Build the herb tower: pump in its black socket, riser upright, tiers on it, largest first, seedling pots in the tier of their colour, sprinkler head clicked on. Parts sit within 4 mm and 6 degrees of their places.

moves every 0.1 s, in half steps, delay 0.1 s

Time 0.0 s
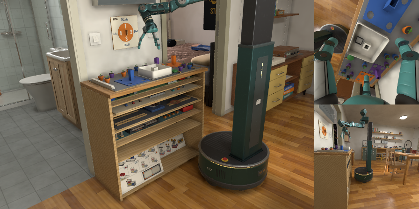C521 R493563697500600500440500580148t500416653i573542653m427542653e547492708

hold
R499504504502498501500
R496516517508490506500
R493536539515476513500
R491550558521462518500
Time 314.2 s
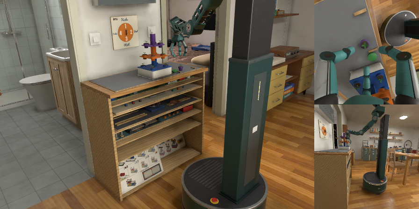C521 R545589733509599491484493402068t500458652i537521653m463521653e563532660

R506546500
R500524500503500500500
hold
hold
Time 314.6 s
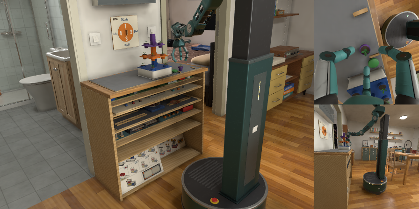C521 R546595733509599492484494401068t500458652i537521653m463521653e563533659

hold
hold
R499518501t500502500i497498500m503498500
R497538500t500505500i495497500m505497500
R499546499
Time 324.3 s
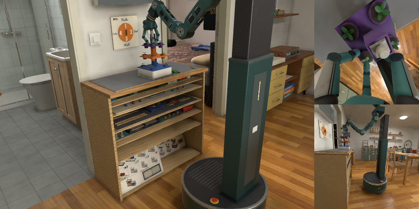C521 R495557693508599506594494466039t500472652i524514653m477514653e546535644

Ri504502500m496502500
Rm497502500
Rt500499500m498501500
hold
Rt500499500
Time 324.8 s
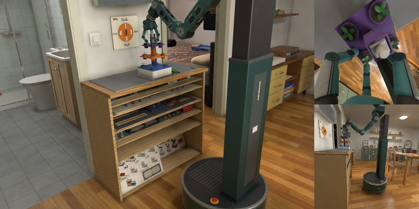C521 R495557693508599506594494466047t500468652i528516653m472516653e546535644

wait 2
R500486500t500495500i505503500m495503500
R500470500t500489500i510506500m490506500
R500460500t500486501i513507500m488507500
R500458503
R502448515503502503500t500495500
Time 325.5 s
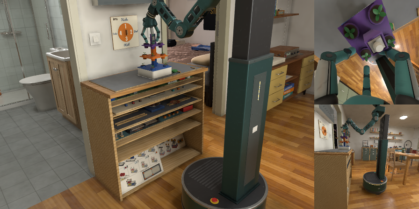C521 R495551693508599507594495466070t500456653i538522653m463522653e544533647

R506440532506506505500
R522444560512508508500
R539458580513510509500
R565492584509508505500
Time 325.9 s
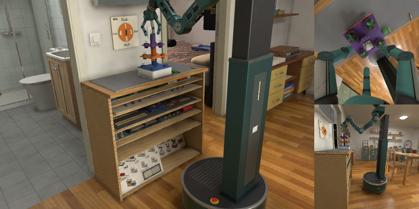C521 R497541700505599511593499463077t500453652i541524653m460523653e543529651

R582528573501504499500
R590562553496500496500
R584584535494498495500
R572600518493498493500
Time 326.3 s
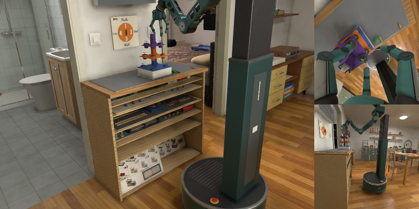C521 R512545715505599513591501459077t500453652i541524653m460523653e553530657

R560608511493498496500
R549614506494498498500
R540618503496500499500
R534618501497500500500
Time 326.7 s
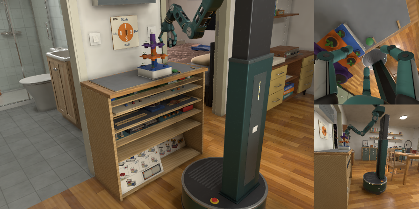C521 R526570718508599507592496461077t500453652i541524653m460523653e565540651

R531612501499502501500
R524598500499502501500
R516582500
R507562498
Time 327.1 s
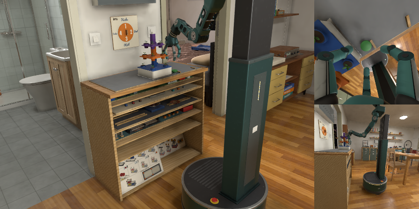C521 R532592718507600505592495460077t500453652i541524653m460523653e569544647

R501546499
R500524500
R500508500
hold
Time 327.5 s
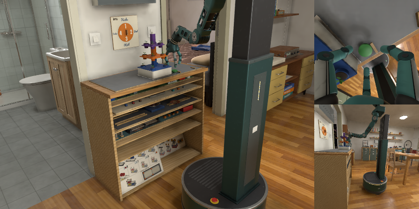C521 R533600718507600505592496460077t500453652i541524653m460523653e569544647

hold
hold
R500516500t500505500i496497500m504497500
R497532500
R497540500t500505500i496497500m505497500
